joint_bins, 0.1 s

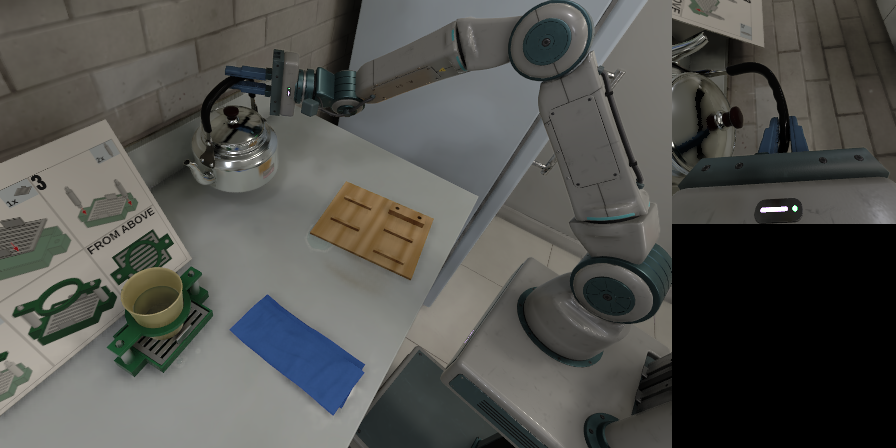R joints 6 43 16 89 122 51 -58, 781 207 296, 68 73 2, -1 -2 100, 14. Torso joints 588. Camera 228 601 646, 37 -58 -73, -73 -67 16

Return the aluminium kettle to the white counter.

131 135 128 122 128 132 130 2 128
